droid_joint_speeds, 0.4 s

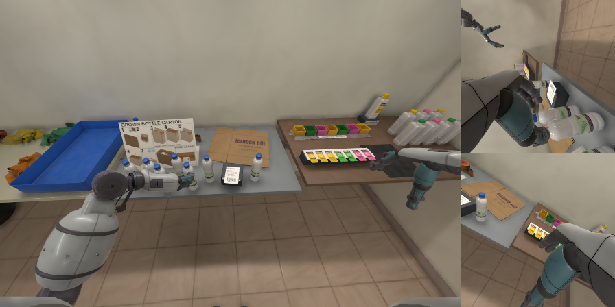R joints 22 131 -43 134 73 -16 48, 401 -506 1124, -7 0 -100, 100 0 -7, 119, tips 21 -14 152, 30 130 154, 6 130 155. L joints 3 31 6 129 71 -67 -99, 529 221 984, 77 -15 -62, 17 99 -2, 57, tips 21 -19 153, 34 -97 155, 9 -97 155. Torso joints 550. Base. Head 0 46. Camera 133 1 1532, 70 0 -72, 0 -100 0

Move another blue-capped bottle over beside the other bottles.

[0.00, 0.00, 0.00, 0.00, 0.00, 0.00, 0.00, 0.00, 0.000, 0.000, 0.000, 0.000, 0.000, 0.000, 0.000, 0.000, 0.000, 0.61, -0.12, -0.47, -0.01, -0.44, -0.45, 1.02, 0.59, 0.000, 0.004, 0.000, 0.000, 0.000, 0.000, 0.000, 0.001, 0.000, 0.001, 0.000, 0.000, 0.000, 0.00, 0.00]
